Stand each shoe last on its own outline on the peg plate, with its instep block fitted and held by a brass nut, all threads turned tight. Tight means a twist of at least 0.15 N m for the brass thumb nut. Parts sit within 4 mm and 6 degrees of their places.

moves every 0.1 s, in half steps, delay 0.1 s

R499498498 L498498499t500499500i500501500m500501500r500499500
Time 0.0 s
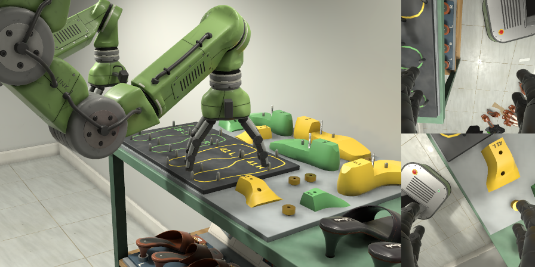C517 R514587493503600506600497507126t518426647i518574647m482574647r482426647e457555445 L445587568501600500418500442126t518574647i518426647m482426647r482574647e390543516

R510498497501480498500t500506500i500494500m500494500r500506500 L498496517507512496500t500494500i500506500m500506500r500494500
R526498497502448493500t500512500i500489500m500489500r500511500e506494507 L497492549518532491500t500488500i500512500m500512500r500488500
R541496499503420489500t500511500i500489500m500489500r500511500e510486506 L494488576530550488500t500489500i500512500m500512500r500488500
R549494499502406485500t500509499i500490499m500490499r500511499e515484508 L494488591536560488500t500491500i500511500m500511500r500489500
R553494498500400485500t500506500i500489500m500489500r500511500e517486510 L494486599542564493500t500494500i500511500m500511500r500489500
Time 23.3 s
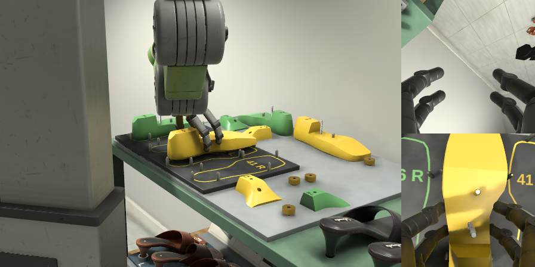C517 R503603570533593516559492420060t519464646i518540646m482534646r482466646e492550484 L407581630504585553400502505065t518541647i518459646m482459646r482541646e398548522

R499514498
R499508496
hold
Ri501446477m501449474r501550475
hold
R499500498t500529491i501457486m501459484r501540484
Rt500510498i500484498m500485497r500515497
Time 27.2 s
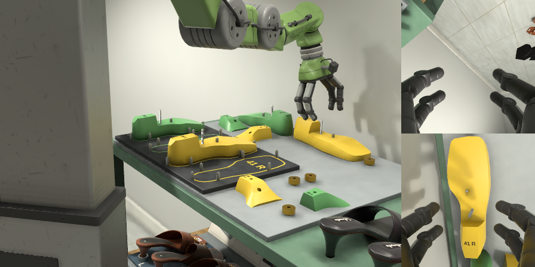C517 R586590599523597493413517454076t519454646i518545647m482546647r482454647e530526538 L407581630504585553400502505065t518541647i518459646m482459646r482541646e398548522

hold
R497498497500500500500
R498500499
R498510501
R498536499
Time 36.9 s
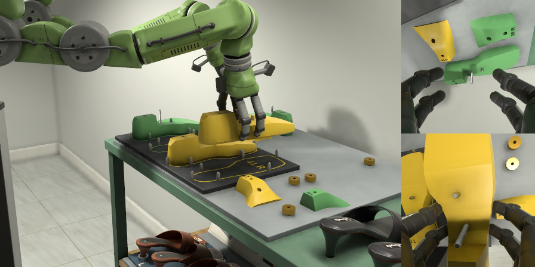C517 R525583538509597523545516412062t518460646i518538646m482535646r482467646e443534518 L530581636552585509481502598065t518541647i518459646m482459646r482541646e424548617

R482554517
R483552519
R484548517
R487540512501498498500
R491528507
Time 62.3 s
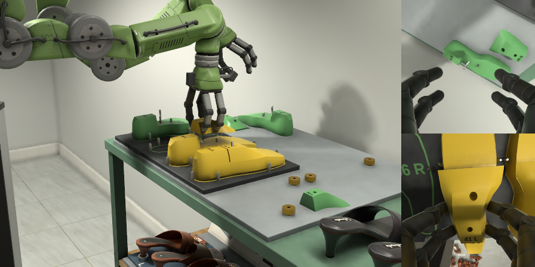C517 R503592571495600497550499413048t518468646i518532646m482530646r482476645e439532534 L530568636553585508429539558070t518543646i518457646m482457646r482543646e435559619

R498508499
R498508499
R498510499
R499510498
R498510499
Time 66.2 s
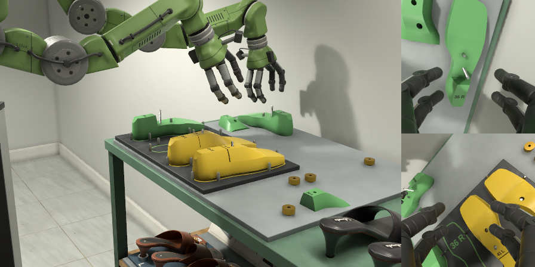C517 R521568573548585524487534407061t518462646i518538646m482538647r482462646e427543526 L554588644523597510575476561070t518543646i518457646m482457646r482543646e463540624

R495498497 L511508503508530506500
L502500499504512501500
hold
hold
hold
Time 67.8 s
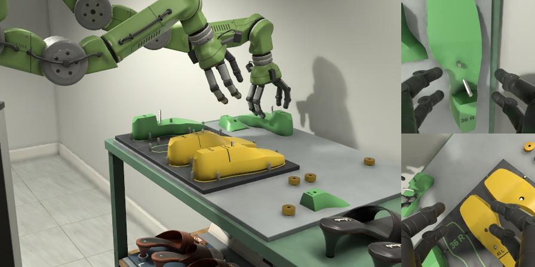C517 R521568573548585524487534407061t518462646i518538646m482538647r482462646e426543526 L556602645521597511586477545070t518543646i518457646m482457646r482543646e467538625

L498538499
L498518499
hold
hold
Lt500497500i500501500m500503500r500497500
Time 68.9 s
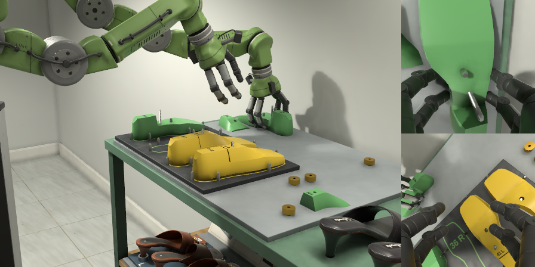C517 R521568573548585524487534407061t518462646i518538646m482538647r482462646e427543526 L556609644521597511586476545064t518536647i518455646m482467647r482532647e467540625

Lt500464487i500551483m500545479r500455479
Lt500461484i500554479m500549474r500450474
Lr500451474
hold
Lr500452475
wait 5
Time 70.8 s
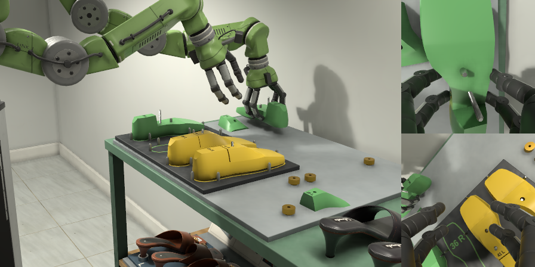C517 R522569574548585524487533407061t518462646i518538646m482538647r482462646e426543526 L552601641522597509591477535058t518533646i518459646m482469646r482530646e463542624

L417474434500556500500
L415488434501558502500
L417492434501558502500
L417494434501558502500
L417494434498558501500
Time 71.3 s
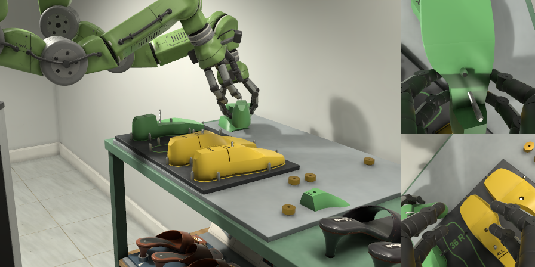C517 R521568573548585524487534407061t518462646i518538646m482538647r482462646e427543526 L529597624524597497596476487058t518533646i518459646m482469646r482530646e442553618

L415492432498558501500
L415492432501558502500
L415492434501558502500
L417492432498558501500
L417492434498558501500
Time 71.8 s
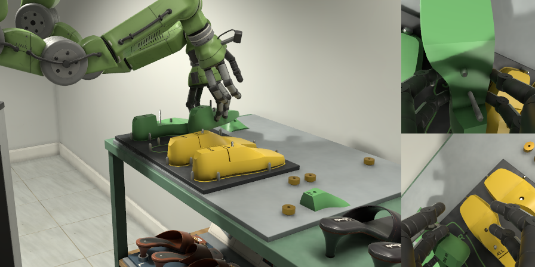C517 R521568573548585524487534407061t518462646i518538646m482538647r482462646e427543526 L507597607518597486576477440058t518533646i518459646m482469646r482529646e423557615

L420494437500556500500
L434494448500546500500
L451494459500534500500
L475492476500520500500
L491494490
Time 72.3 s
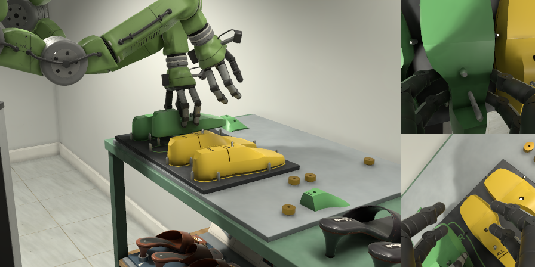C517 R521568573548585524487534407061t518462646i518538646m482538647r482462646e427543526 L489596594511597480546477414058t518533646i518459646m482469646r482530646e409557613

hold
hold
L498512499501498502500
L498526499502498501500
L498526499
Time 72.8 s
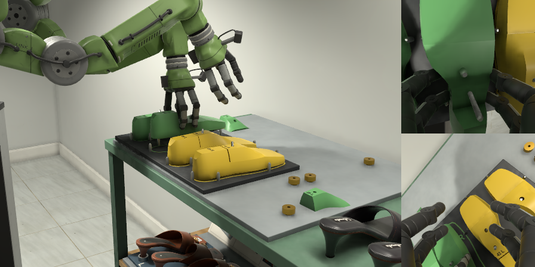C517 R521568573548585524487534407061t518462646i518538646m482538647r482462646e427543526 L489599593510597480546478414058t518533646i518459646m482469646r482529646e409557613

L498518499
L498514501
L498514499
L498516501
L496516501
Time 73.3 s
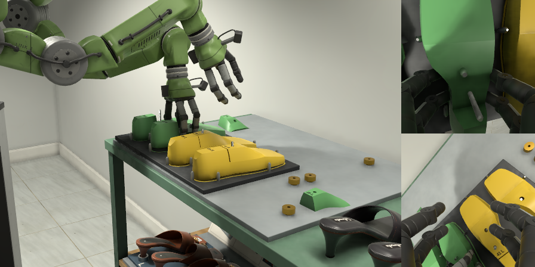C517 R521568573548585524487534407061t518462646i518538646m482538647r482462646e427543526 L489604593510598481546478414058t518533646i518459646m482469646r482530646e408559613

L498508501
hold
L498498499
hold
hold
hold
hold
hold
hold
hold
hold
hold
hold
hold
hold
hold
hold
hold
hold
hold
hold
Lt500464486i500553478m500550474
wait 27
L498496499
hold
hold
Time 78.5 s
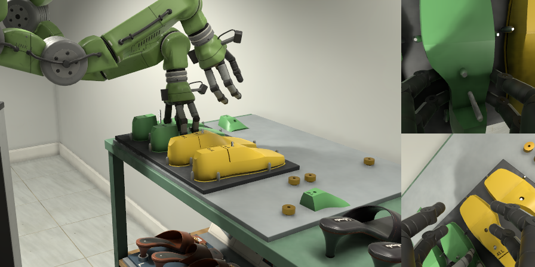C517 R521568573548585524487534407061t518462646i518538646m482538647r482462646e427543526 L489606593510598481546478414058t518533646i518459646m482469646r482529646e407560613

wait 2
L498500501t500479494i500532492m500531489r500471490
Lt500498500i500503500m500503500r500497500
Lt500501500i500499500m500499500r500501500
Lt500501500i500499500m500499500r500501500
Lt500501500i500499500m500499500r500501500
L499500498t500501500i500499500m500499500r500501500
Lt500501500i500499500m500499500
Lm500499500
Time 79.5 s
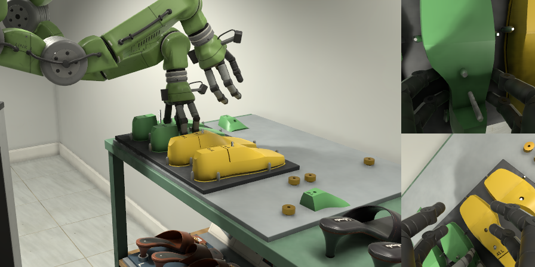C517 R521568573548585524487534407061t518462646i518538646m482538647r482462646e427543526 L489606593510598481546478414065t518536646i518456646m482465647r482533646e407560613

R501498489505512503500 L498488501
R509498466515536508500 L500466500500498500500
R519498441527560513500 L511450511500490500500
R526500420535580515500 L531446531502472499500m500498500r500502500
R529500411542592516500 L551458550503458497500i500502500r500505500
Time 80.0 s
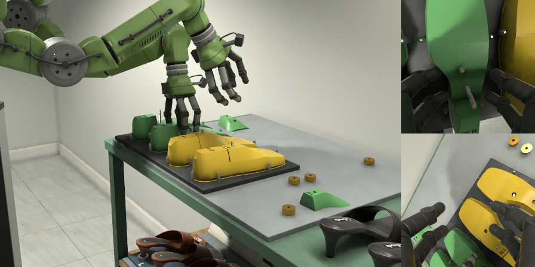C517 R523568567548585521463542417061t518462646i518538646m482538647r482462646e427544525 L490601594511598481549478416066t518537646i518455646m482465646r482533646e409558613

R531500409544594515500 L563478562503448495500t500501500i500503500m500498500
R529500415539588514500 L565494569503442495500i500504500m500498500r500504500
R525498431532574510500 L564502574501438498500i500504500
R516498452522552504500 L561504577500436500500i500504500
R504498478511524501500 L553504581497432503500
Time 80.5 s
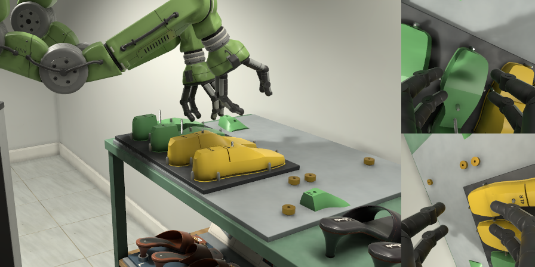C517 R531569544551585513416553487061t518462646i518538646m482538647r482462646e430546521 L507595611520597490582478447063t518538646i518459646m482462646r482538646e421558614

L549504586496426507500
L541504590497422511500
R498498501 L536506592498418517500
L529506591500416521500
L521504585500420523500
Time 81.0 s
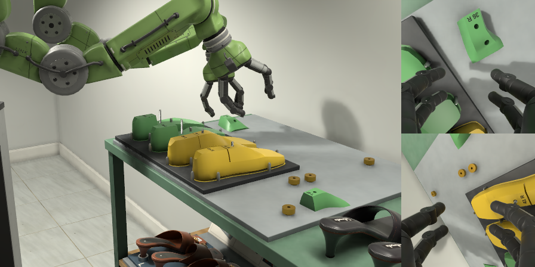C517 R532568541552585511415553499061t518462646i518538646m482538647r482462646e430547520 L520597634514599500598486513061t518538646i518461646m482462646r482538646e438554621

L512502573501432520500
L506500552504452515500
L501500525504478507500
hold
hold
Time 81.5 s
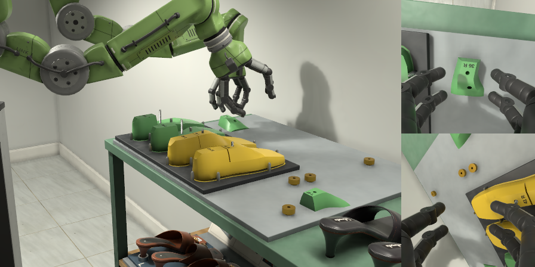C517 R532568541552585511415553498061t518462646i518538646m482538647r482462646e430547520 L524599651497600503580501560061t518538646i518461646m482462646r482538646e452546628

L497496497
L497506497
L497526497
L498540499
L498546499
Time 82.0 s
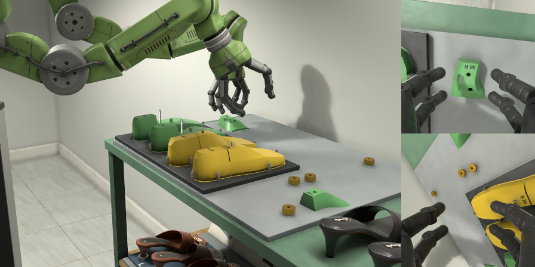C517 R532568541552585511415553498061t518462646i518538646m482538647r482462646e430547520 L523601651497600504580500560061t518538646i518461646m482462646r482538646e451548628

L498542499
L497534497
L498520499
L498508499
hold
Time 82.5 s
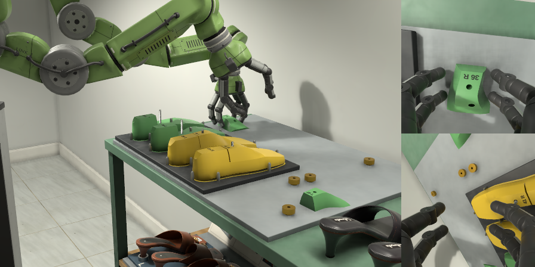C517 R532568541552585511415553498061t518462646i518538646m482538647r482462646e430547520 L523611650497600504580500560061t518538646i518461646m482462646r482538646e451551627

hold
Lt500495500i500505500m500505500r500495500
Lt500490500i500511500m500511500r500489500
Lt500489500i500512500m500512500r500488500
Lt500489500i500512500m500512500r500488500
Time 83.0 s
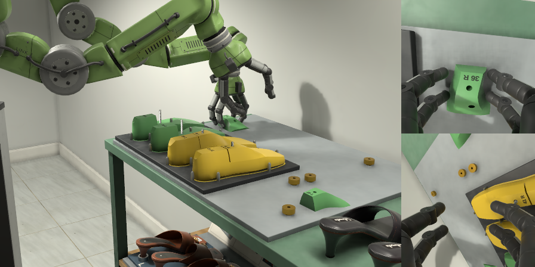C517 R532568541552585511415553498061t518462646i518538646m482538647r482462646e430547520 L523611650497600504580500560047t518531646i518468646m482468647r482532647e451551627

Lt500497500i500506499m500508499r500493499
Lt500484495i500523492m500530490r500473491
Lt500471487i500538480m500548476r500456478
Lt500466483i500543475m500553469r500450471
Li500541476m500552471r500451472
hold
hold
Lt501468485
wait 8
L498472499
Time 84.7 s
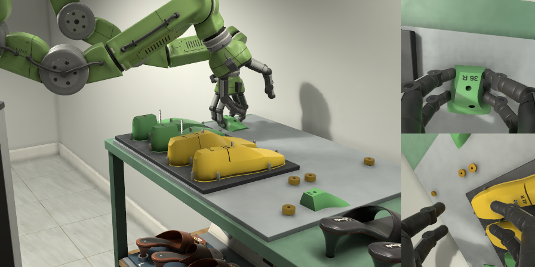C517 R532568541552585511415553498061t518462646i518538646m482538647r482462646e430547520 L523611650497600504580500560032t518526645i518477645m482469646r482528646e451551627

L496444495500496500500
L488422480502484499500
L477414463500472500500
L465422441500456500500
L458440422500442500500
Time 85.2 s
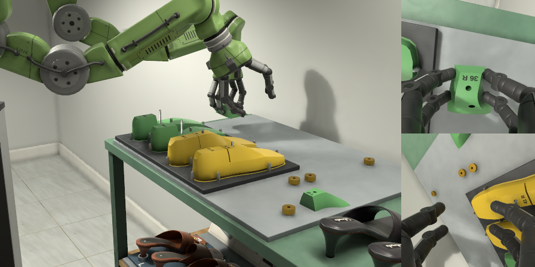C517 R532568541552585511415553498061t518462646i518538646m482538647r482462646e430547520 L521597647497600504573499569032t518526645i518477645m482470646r482528646e449548626

L451460412499434502500
L448476409499430502500
L447486407499428502500
L447492407498428501500i500541478m500552471
L447494407498428501500
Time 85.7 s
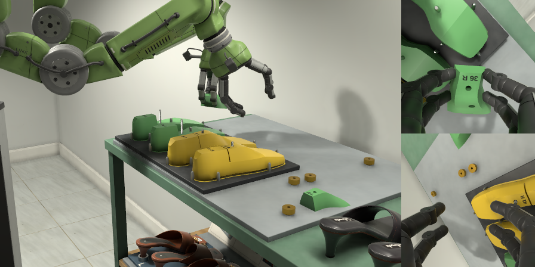C517 R532568541552585511415553498061t518462646i518538646m482538647r482462646e430547520 L508588625496600502522499598032t518526645i518477645m482470646r482528646e437550617

L445494407499428502500
L445494407499428502500
L448494410498430501500
L457494427498442501500
L466496445498458501500
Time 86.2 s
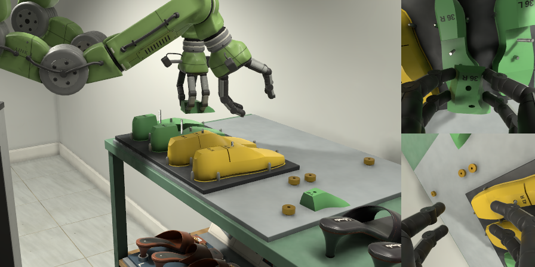C517 R532568541552585511415553498061t518462646i518538646m482538647r482462646e430547520 L494586601496600499458499591032t518525645i518477645m482470646r482528646e424549611

L481498470498476501500
L493498489
hold
hold
hold
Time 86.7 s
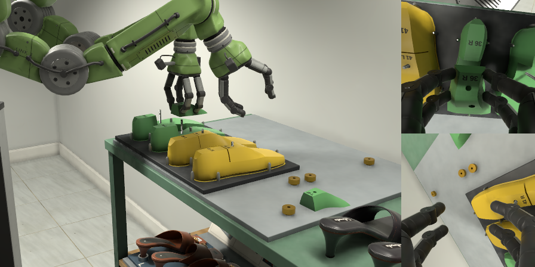C517 R532568541552585511415553498061t518462646i518538646m482538647r482462646e430547520 L490586593496600498440500580032t518525645i518477645m482470646r482528646e421549610

hold
L498500499
L498506499500502500500
L498510501
L498510501499502498500
L498510501499502498500e498504501
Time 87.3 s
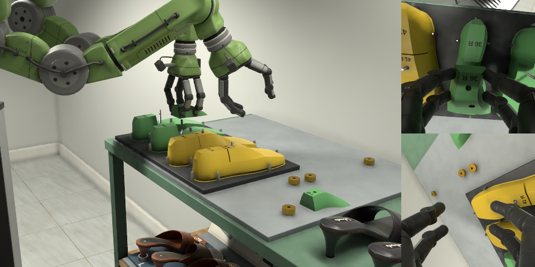C517 R532568541552585511415553498061t518462646i518538646m482538647r482462646e430547520 L490587593496600498441500581032t518525645i518477645m482470646r482528646e421550610

L498510501e498502501
L496510501500502500500e498504501
L496510499500504500500e498506501
L498508499e498502501
L498510501e498504501
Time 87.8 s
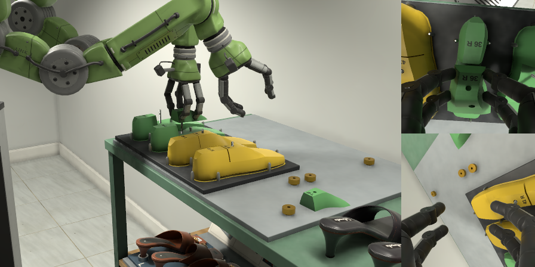C517 R532568541552585511415553498061t518462646i518538646m482538647r482462646e430547520 L489590593497600498443500582032t518525645i518477645m482470646r482528646e420552610

L498510501e498504501
L498510501e496504501
L498510501
L496510501i500540479m500552470r500451471
L498510499
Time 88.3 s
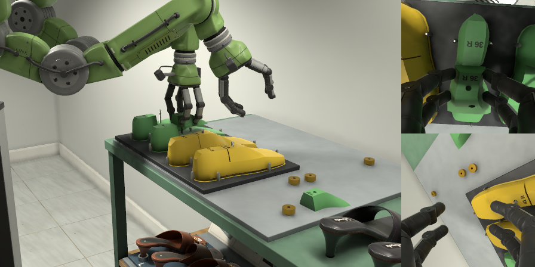C517 R532568541552585511415553498061t518462646i518538646m482538647r482462646e430547520 L490594593496600498443500582032t518525645i518477645m482470646r482528646e419553610

L498510499499500498500
L498510501
L498510501
L498508499
L498508499
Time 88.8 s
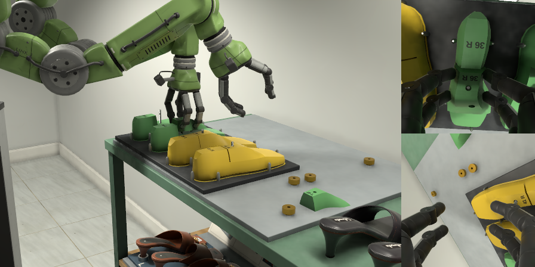C517 R532568541552585511415553498061t518462646i518538646m482538647r482462646e430547520 L489597593497600497443500582032t518525645i518477645m482470646r482528646e418555610

L498510501
L498512501
L498510501
L498506501
hold
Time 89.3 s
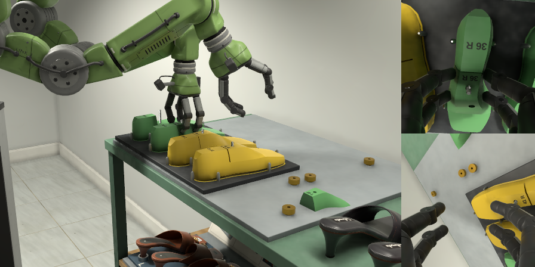C517 R532568541552585511415553498061t518462646i518538646m482538647r482462646e430547520 L489600593497600497443500582032t518525645i518477645m482470646r482528646e418556610

hold
Lt500480492i500526490m500535486r500467486
Lt500496499i500505499m500507499r500494499
Lt500501500i500499500m500499500r500501500
Lt500501500i500499500m500499500r500501500
Lt500501500i500499500m500499500r500501500
Lt500502500i500498500m500499500r500502500
Lt500503500i500497500m500497500r500503500
Lt500503500i500497500r500503500
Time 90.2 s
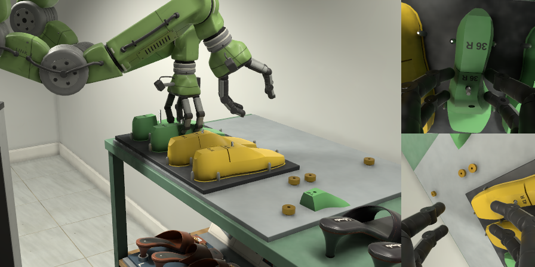C517 R532568541552585511415553498061t518462646i518538646m482538647r482462646e430547520 L490600593497600497443500582039t518529646i518474645m482466647r482532647e418557610

Lt500501500i500499500r500501500
Lt500501500i500496500m500501500
Lt500501501i500496501m500502500
Lt500502501i500496501
R497500488500506500500 L498488501i500497501
R498504461505516503500 L501466502
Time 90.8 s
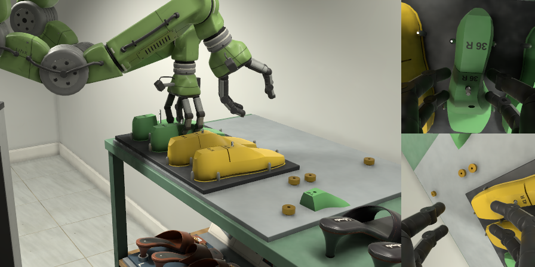C517 R532568541552585511415553498061t518462646i518538646m482538647r482462646e430547520 L490600593497600497443500582048t518532646i518468646m482465647r482533646e418557610

R496508433507526504500 L510450512502496493500m500501500
R493510408510536506500 L528444534503490481500
R490512395512542507500 L546444554502484470500t500495500i500505500m500504500r500496500
R487512392512544507500 L555450566503482464500m500505500r500495500e499506511
R483514393513544509500 L560460568503482464500m500505500
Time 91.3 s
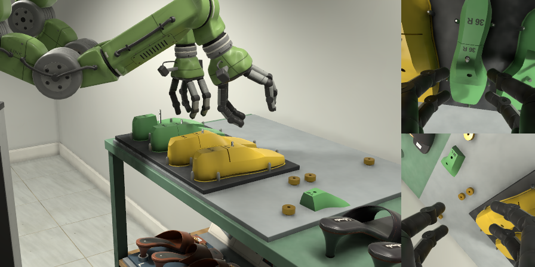C517 R531571522551586505416548525061t518462646i518538646m482538647r482462646e428548516 L496588600510599499438507578048t518532647i518468647m482467647r482533646e419554611

R478514392513544509500 L561462570501482466500t500494498i500509498m500509498r500491498
R477514392513544509500 L563462570500480471500t500499500i500501500m500502500r500499500
R473514395513544509500 L563462570501480473500t500501500
R469512396513544511500 L563462570501482475500
R463512396514544513500 L561462570499482475500
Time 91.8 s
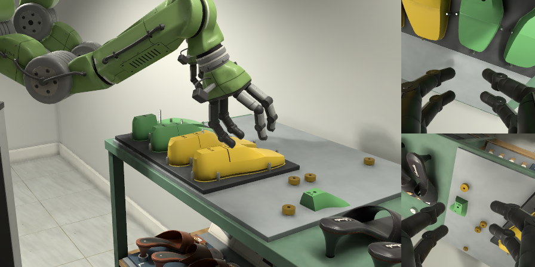C517 R525575493544590497431536562061t518462646i518538646m482538647r482462646e428549510 L514577618537593503430526567037t518527646i518474646m482473646r482527646e423557614

R459512397514546513500 L558464567498482478500
R456512400514546513500e509488471 L551468558499484482500
R452512401514546513500e510484468 L539474543501490487500
R448512402512546515500e511484466 L518486522500494494500
R444512403513546517500e513482463 L504496505e502500501
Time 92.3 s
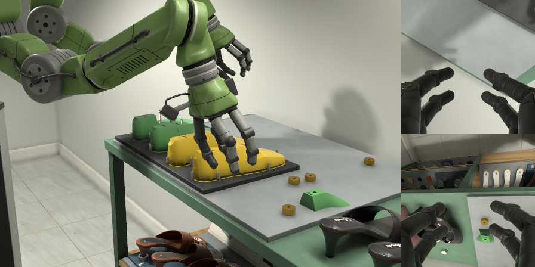C517 R514579466532595494460519590061t518462646i518538646m482538647r482462646e429547502 L529569635551585508427539556039t518528646i518473647m482472647r482528646e432555619

R443512406511544518500 L498500501501500498500e502508499
R440512409511544518500 Le504506499
R436512412510546520500
R433510415510546522500 L498498501
R432512417508544523500
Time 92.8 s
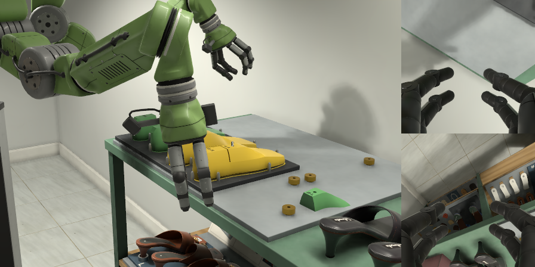C517 R497583440514599496499504600061t518462646i518538646m482538647r482462646e432542491 L530568635553585509427540556039t518528646i518473647m482472647r482528646e432556619

R433510423506540523500
R444508439505532519500
R462504459504522513500
R481500483500510506500
hold
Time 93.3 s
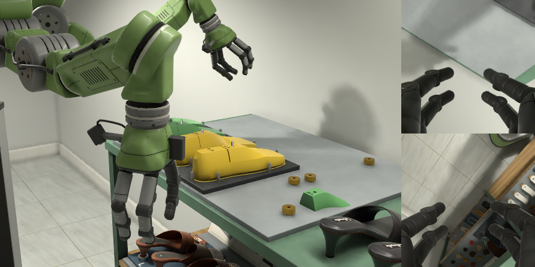C517 R481586423496600503531499595061t518462646i518538646m482538647r482462646e435536479 L530568635553585509427539556039t518528646i518473647m482472647r482528646e432556619

hold
hold
hold
hold
hold
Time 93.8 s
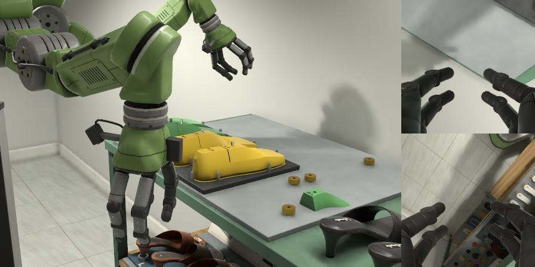C517 R481586422495600502532500595061t518462646i518538646m482538647r482462646e435536479 L530568635553585509427539556039t518528646i518473647m482472647r482528646e432556619

R499498502 L497498503
hold
hold
hold
B500500502
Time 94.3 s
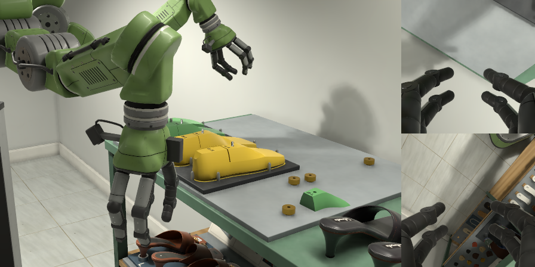C517 R481586422495600502532500595061t518462646i518538646m482538647r482462646e435536479 L530568635553585509427539556039t518528646i518473647m482472647r482528646e432556619

B500498508
B499494519
B498490530
B498487541
L498498499 B498484551
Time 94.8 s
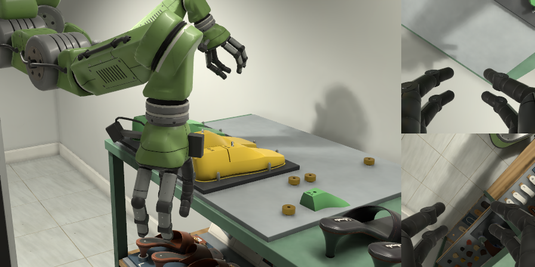C517 R490585426495600501526500597061t518462646i518538646m482538647r482462646e438536480 L525568642552585512424539551039t518528646i518473647m482472647r482528646e429556619

B498482560
B498479567
B498478572
B497476576
B497476579
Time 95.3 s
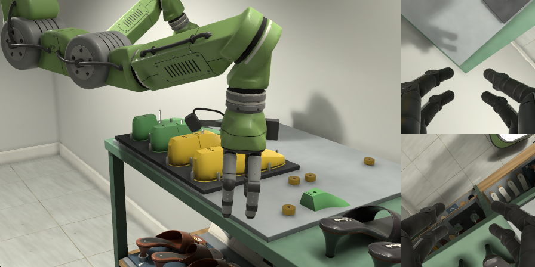C517 R519586445495600500502500600061t518462646i518538646m482538647r482462646e456536484 L502568663547585524414539531039t518528646i518473647m482472647r482528646e415556618

R496498501 B498475581
B498476580
B497476577
B497477573
B498479567
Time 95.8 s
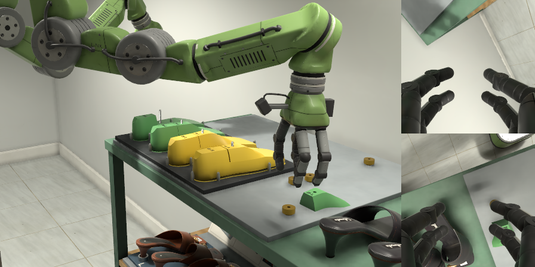C517 R548586476495600499473500596061t518462646i518538646m482538647r482462646e476536496 L468568680538585537408539505039t518528646i518473647m482472647r482528646e398556612

B498482560
B498484551
B499487542
B499491531
B499494520
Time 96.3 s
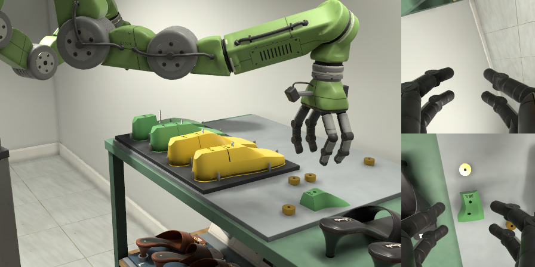C517 R562586501496600498455500589061t518462646i518538646m482538647r482462646e488536507 L443568685530584544409540487039t518528646i518473647m482472647r482528646e387556605

B499497509
hold
hold
hold
hold
